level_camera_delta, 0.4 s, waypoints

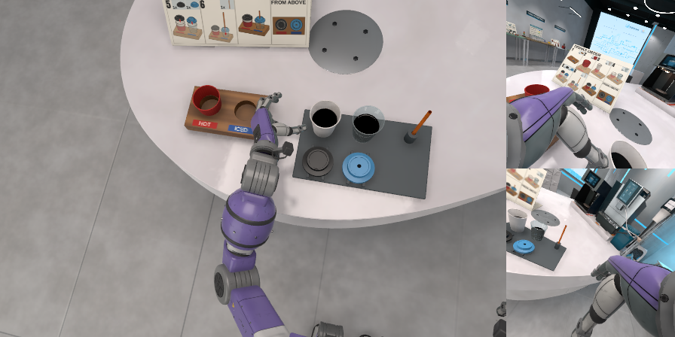R 366 748 -1, 0 100 0, 40 0 92, 96, tips 15 -12 123, 21 106 124, 4 106 125, -13 107 122. L -18 863 389, 61 60 52, 61 6 -79, 86, tips 15 4 124, 24 -97 125, 6 -97 125, -10 -40 66. Base. Camera 997, -12 95 28, 99 12 0

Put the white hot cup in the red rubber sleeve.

R500500500 L560495487501505501500t500500500i500500500m500500500r500500500
